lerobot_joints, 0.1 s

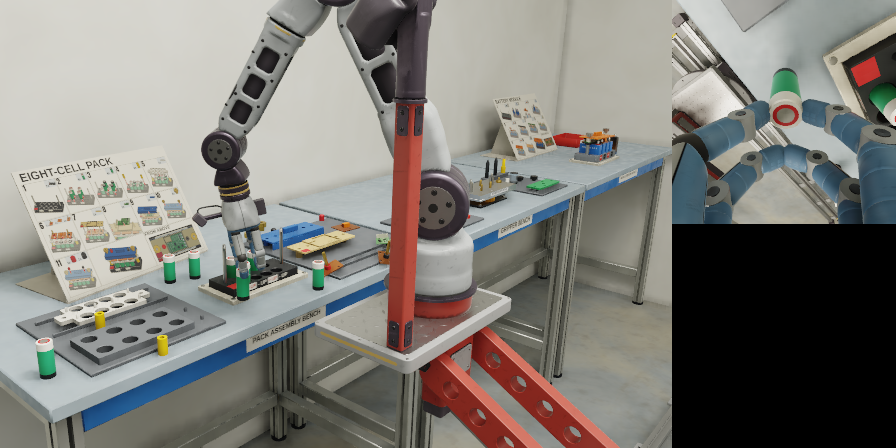R joints -31 20 131 -7 39 67, 585 168 961, -9 -15 -98, 86 -50 -1, 19, tips 18 -16 147, 18 19 147, -18 5 142, -18 -5 142. Torso joints 450. Base. Camera -374 989 1430, 64 -72 -29, -74 -67 1
{"j1.pos": -30.7, "j2.pos": 19.7, "j3.pos": 130.7, "j4.pos": -7.2, "j5.pos": 38.8, "j6.pos": 67.0, "grip.pos": 15, "thumb_x.pos": 18.5, "thumb_y.pos": -15.8, "thumb_z.pos": 146.5, "index_x.pos": 18.4, "index_y.pos": 19.2, "index_z.pos": 146.6, "middle_x.pos": -18.4, "middle_y.pos": 4.8, "middle_z.pos": 142.2, "ring_x.pos": -18.4, "ring_y.pos": -5.0, "ring_z.pos": 142.1, "t1.pos": 450.3, "forward.pos": 0.0, "left.pos": 0.0, "turn_left.pos": 0.0}

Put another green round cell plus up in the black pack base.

{"j1.pos": -25.4, "j2.pos": 15.9, "j3.pos": 128.8, "j4.pos": -6.6, "j5.pos": 44.5, "j6.pos": 65.3, "grip.pos": 3, "thumb_x.pos": 18.4, "thumb_y.pos": 10.2, "thumb_z.pos": 133.5, "index_x.pos": 18.4, "index_y.pos": -18.8, "index_z.pos": 126.6, "middle_x.pos": -18.4, "middle_y.pos": -17.2, "middle_z.pos": 129.2, "ring_x.pos": -18.4, "ring_y.pos": 17.0, "ring_z.pos": 129.1, "t1.pos": 450.3, "forward.pos": 0.0, "left.pos": 0.0, "turn_left.pos": 0.0}
